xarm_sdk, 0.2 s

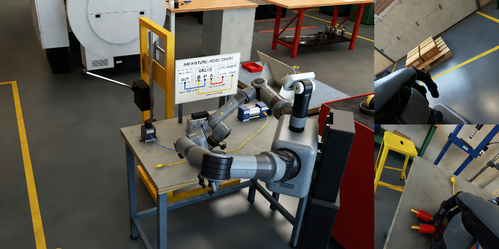R 471 -92 2, -4 4 -100, 93 36 -2, 0, tips 17 35 107, 25 53 108, 6 44 70, -13 41 62. L 352 200 99, 3 1 -100, 87 -49 2, 13, tips 17 -26 108, 26 -67 109, 6 -43 75, -13 -40 67. Base. Camera 55 1385 1070, 28 -83 -48, -94 -33 3
right.set_servo_cartesian([471.5, -91.5, 2.1, -178.8, -2.7, 111.0])
right.set_gripper_position(0)
right.move_thumb(16.7, 34.9, 107.1)
right.move_index(24.5, 53.4, 108.3)
right.move_middle(5.6, 43.9, 70.2)
right.move_ring(-13.2, 40.5, 62.4)
left.set_servo_cartesian([351.9, 200.1, 98.9, 178.8, -1.6, 60.8])
left.set_gripper_position(112)
left.move_thumb(17.2, -26.0, 107.6)
left.move_index(25.8, -66.7, 108.7)
left.move_middle(5.6, -43.5, 74.7)
left.move_ring(-13.1, -40.4, 66.6)
base.move(0.0, 0.0, 0.0)

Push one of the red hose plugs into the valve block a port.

right.set_servo_cartesian([471.7, -92.5, 25.9, -178.8, -2.7, 107.5])
right.move_thumb(18.7, 41.9, 104.1)
right.move_index(24.6, 47.7, 105.4)
right.move_middle(5.6, 43.9, 67.1)
right.move_ring(-13.2, 40.5, 59.4)
left.set_servo_cartesian([351.8, 200.1, 98.9, 178.8, -1.6, 60.8])
left.move_thumb(17.3, -25.8, 107.6)
left.move_index(26.3, -66.7, 108.7)
left.move_middle(5.6, -44.3, 73.9)
left.move_ring(-13.3, -41.2, 66.4)
base.move(-0.1, 0.0, 0.0)
